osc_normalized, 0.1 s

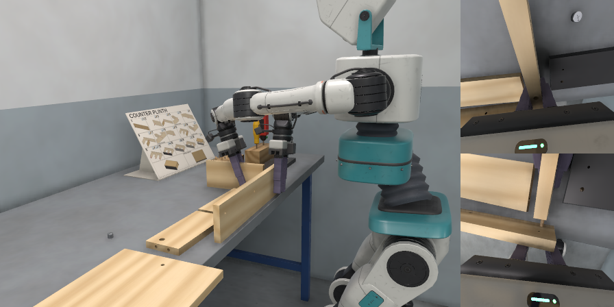R 339 1 23, 0 17 -98, 0 -98 -17, 36. L 472 -7 26, -33 1 -94, 0 -100 -1, 18. Base. Camera -62 1169 420, 44 -87 -21, -90 -44 -3

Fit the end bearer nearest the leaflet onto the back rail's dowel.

[0.009, 0.003, -0.002, 0.000, 0.000, 0.000, 0.44, 0.000, 0.000, 0.000, 0.000, 0.000, 0.000, 1.00, 0.000, 0.000, 0.000]
